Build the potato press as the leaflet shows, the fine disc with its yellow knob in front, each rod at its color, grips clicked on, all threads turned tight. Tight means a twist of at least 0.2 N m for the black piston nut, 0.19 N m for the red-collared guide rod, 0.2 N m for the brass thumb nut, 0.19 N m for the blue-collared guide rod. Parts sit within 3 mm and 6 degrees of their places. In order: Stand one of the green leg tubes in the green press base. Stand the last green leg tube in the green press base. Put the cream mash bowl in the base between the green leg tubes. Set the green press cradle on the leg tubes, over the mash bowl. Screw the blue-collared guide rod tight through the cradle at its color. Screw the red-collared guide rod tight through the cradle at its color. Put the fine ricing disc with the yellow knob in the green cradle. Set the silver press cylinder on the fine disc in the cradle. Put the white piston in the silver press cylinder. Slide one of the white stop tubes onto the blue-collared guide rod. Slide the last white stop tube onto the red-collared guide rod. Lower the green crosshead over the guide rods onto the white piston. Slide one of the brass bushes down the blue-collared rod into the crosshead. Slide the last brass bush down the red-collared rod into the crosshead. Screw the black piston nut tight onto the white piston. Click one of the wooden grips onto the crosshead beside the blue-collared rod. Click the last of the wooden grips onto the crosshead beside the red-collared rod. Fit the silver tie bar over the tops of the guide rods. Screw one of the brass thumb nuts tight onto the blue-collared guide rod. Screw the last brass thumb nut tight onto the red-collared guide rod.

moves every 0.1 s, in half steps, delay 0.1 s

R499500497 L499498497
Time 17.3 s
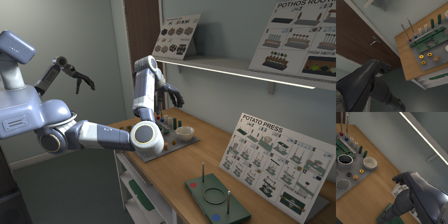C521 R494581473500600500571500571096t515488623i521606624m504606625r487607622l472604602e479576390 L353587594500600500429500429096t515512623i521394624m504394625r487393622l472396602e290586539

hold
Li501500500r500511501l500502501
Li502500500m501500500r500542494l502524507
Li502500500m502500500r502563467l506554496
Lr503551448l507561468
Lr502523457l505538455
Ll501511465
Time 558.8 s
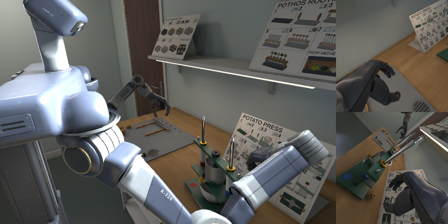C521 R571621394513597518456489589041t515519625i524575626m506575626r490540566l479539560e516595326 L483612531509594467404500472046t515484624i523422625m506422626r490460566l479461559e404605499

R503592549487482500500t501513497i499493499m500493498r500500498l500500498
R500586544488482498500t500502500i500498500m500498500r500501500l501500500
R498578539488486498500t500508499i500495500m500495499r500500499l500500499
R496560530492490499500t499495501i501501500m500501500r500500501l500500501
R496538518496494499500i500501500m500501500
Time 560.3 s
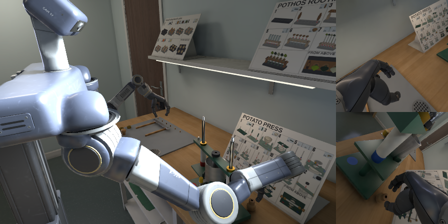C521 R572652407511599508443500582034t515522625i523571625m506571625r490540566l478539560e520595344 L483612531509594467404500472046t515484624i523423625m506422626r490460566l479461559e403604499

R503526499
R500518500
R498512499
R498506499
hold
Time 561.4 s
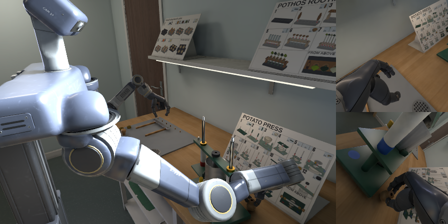C521 R572657407511599508443500582016t515531625i524563626m506562625r490540566l478539560e520595346 L483612531509594467404500472046t515484624i523422625m506422626r490460566l479461559e403604499

Rt501507498i499497499m500499499r500500499l501500499
Rt501512496i499494498m500495498r500500497l501500497
Rt502515495i499492498m500494498
Rm500494498r500500497l501500497
R499488497i499491498r500500497l501500497
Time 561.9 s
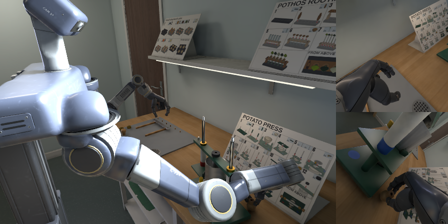C521 R572657407511599508443500582013t515534624i524563626m506561625r490540563l479539557e520595346 L483612531509594467404500472046t515484624i523422625m506422626r490460566l479461559e403604499

R497476497i498491497r500500497
R497462497t501513496r500500497l500500498
R497454497r500500497l500500498e509486486
R499458497
R499470497r500501498l500501498
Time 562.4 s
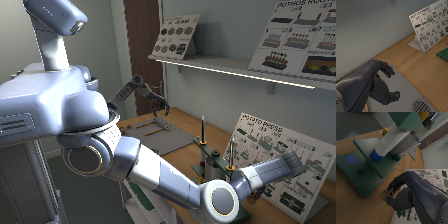C521 R572648407512599508443500582013t515534624i523563626m506561625r490540559l479539553e521593343 L483612531509594467404500472046t515484624i523422625m506422626r490460566l479461559e403605499

R499484497
hold
Rt502513496r499501499l500501499
hold
hold
R496488499r500502499l500501499
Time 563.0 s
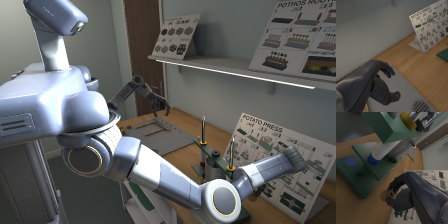C521 R572646407511599508443500582013t515534624i523563626m506561625r490541557l478541551e521593342 L483612531509594467404500472046t515484624i523423625m506422626r490460566l479461559e403604499

R496474501
R497452503497504501500
R493432508497510503500
R487416519496516507500
R482406528495522509500
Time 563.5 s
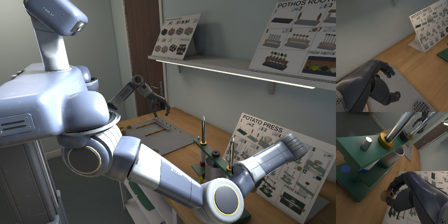C521 R571631409509599505449500586013t515534624i523563626m506561625r490543556l478542550e523589341 L483612531509594467404500472046t515484624i523422625m506422626r490460566l479461559e403604499

R477408537494528511500e515470505
R474416540496532513500e514472509
R474426542497534516500e512476514
R471434543497534516500
R469440543498534514500
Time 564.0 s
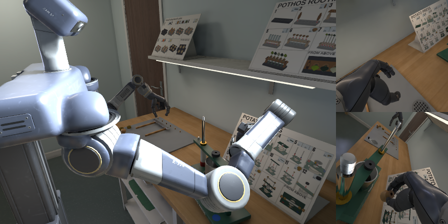C521 R564609421497600500476500597013t515534624i523563626m506561625r490543556l478542550e526583344 L483612531509594467404500472046t515484624i523423625m506422626r490460566l479461559e404605499

R469446543498532514500
R469450544499532515500
R466454546501534515500
R463458549501534515500
R461462548501532515500e504486520
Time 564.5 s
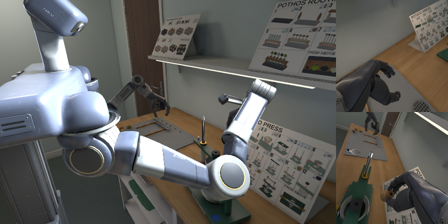C521 R555595435483599502508500600013t515534624i523563626m506561625r490543556l478542550e527580349 L483612531509594467404500472046t515484624i523422625m506422626r490460566l479461559e403605499

R459468550503532516500
R459472550503534516500
R456478551505532516500
R453482552508532515500
R449488553508532515500
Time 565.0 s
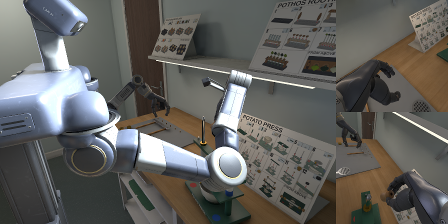C521 R543588450471595513538499592013t515534624i523563626m506561625r490543556l478542550e527580355 L483612532509594467404500472046t515484624i523423625m506422626r490460566l479461559e403605499

R447494554508532515500e494508525
R446504556510532516500e490516524
R444512555511530516500e485524527
R442524555513530517500e481532525
R440536554513530517500
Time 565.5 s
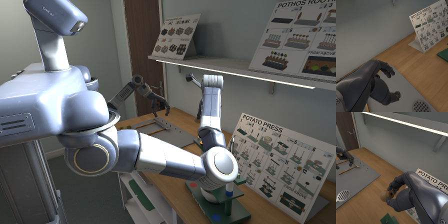C521 R527591467463588531564499577013t515534624i523563626m506561625r490543556l478542550e523585362 L483612532509594467404500472046t515484624i523422625m506422626r490460566l479461559e403604499

R441548550516528516500
R443558546518528516500
R448570542518528514500
R453582535518526514500
R459590529519526513500e442568496
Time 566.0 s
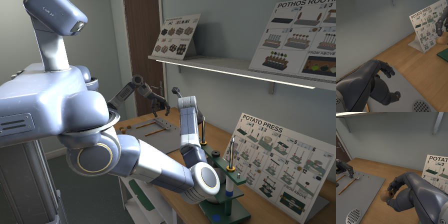C521 R513608482462575554582500557013t515534624i523563626m506561625r490543556l478542550e511602366 L483612532509594467404500472046t515484624i523422625m506422626r490460566l479461559e404604499

R467594523520526511500
R475598517518524510500
R481602513518524508500
R487602506517522506500
R493602502515520505500
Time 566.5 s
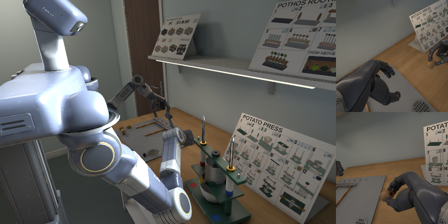C521 R506635488470561574593499538013t515534624i523563625m506561625r490543556l478542550e491619362 L483612532509594467404500472046t515484624i523422625m506422626r490460566l479461559e404604499

R501592498511518504500e449526496
R504578495508514502500
R506552496506510502500
R503532497504506501500
R501512496
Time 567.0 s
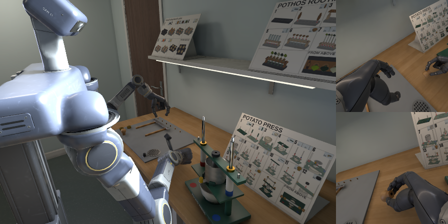C521 R507654488477554581596500527013t515534624i523563625m506561625r490543556l478542550e481624362 L483612532509594467404500472046t515484624i523422625m506422626r490460566l479461559e404604499

R501502496500502500500
hold
R499498497
hold
R499500497
R499504497
R499512497
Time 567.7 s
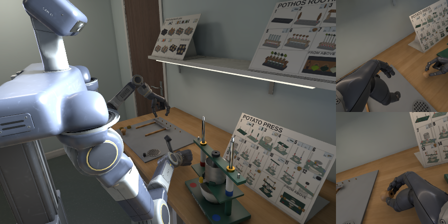C521 R507655488478555581596500527013t515534624i523563625m506561625r490543556l478542550e480624362 L483612532509594467404500472046t515484624i523422625m506422626r490460566l479461559e404604499

R499520497
R501524496
R499520496
R499512497t501509497i500493498m500496498
R501506498t500503499i500498499m500499499
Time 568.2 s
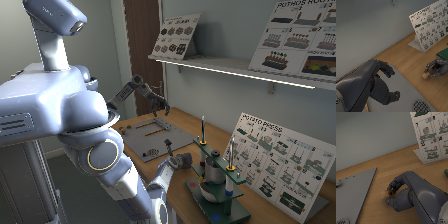C521 R507660488478554581596500527013t515534624i523563625m506561625r490543556l478542550e479625363 L483612532509594467404500472046t515484624i523422625m506422626r490460566l479461559e404604499

Rt500499500i500501500m500501500
Rt500498500i499503500m500503500
R498498499t500497500i499503500m500504500
Rt500496500i500504500m500505500
Rt500488500i500511500m500512501r500498504l500498504
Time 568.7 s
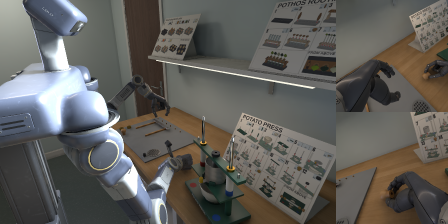C521 R507661488478555581596500527020t515530624i523566625m506564624r490543556l478542550e479625363 L483612532509594467404500472046t515484624i523422625m506422626r490460566l479461559e404604499

Rt500486500i500512500m500513501r500499504l500499503
Ri500509500r500498507l501498505
Rm500505500l501499502
Rr500499505l500500502
Rr500500502l500500502
